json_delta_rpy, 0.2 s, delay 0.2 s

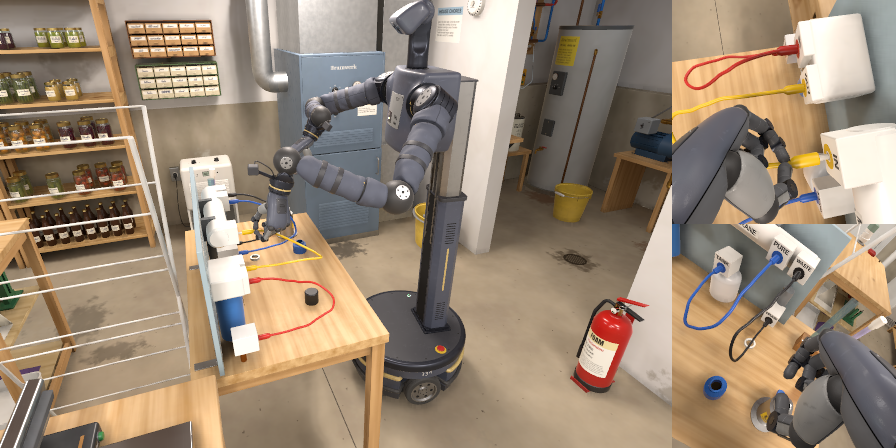R 467 5 272, -3 14 -99, 97 23 0, 8, tips 18 30 106, 18 64 108, 6 43 74, -10 41 66, -21 40 60. L 635 382 247, 59 -41 -69, 24 -73 64, 0, tips 18 -37 107, 20 -52 109, 6 -45 62, -10 -43 56, -22 -42 51. Base. Camera 595 1388 766, -16 -88 -45, -98 19 -1

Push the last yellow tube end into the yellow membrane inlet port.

{"right": {"grip": 0.09}, "left": {"thumb": {"thumb_x": 0.8, "thumb_y": -4.6, "thumb_z": -3.7}, "index": {"index_x": 1.4, "index_y": 4.5, "index_z": -3.7}}}
